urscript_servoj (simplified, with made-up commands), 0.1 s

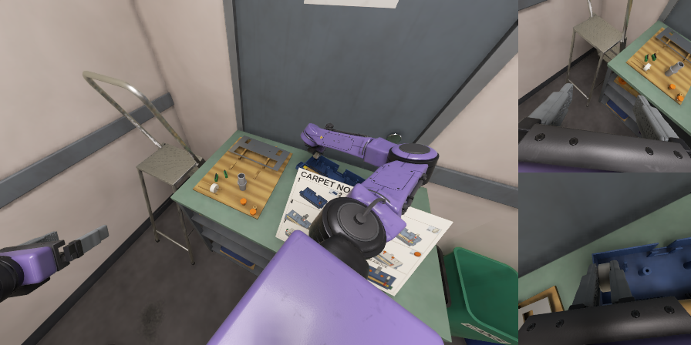R joints 94 106 67 92 25 81 71, 311 -758 119, -3 -60 -80, -100 5 0, 20. L joints 143 54 44 129 74 36 30, 502 100 327, 57 -48 -67, -65 -76 0, 94. Torso joints 837. Base. Head -49 49. Camera 101 -59 710, 43 -49 -75, -75 -66 0
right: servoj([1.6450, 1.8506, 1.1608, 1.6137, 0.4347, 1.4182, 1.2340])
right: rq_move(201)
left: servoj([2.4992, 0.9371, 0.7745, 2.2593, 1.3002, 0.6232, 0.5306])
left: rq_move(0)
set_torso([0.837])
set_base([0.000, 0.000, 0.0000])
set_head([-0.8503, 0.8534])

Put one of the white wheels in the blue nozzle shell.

right: servoj([1.6470, 1.8826, 1.1213, 1.5867, 0.4456, 1.3511, 1.2470])
right: rq_move(255)
left: servoj([2.4979, 0.9365, 0.7741, 2.2574, 1.3008, 0.6224, 0.5297])
set_base([0.000, 0.000, -0.0001])
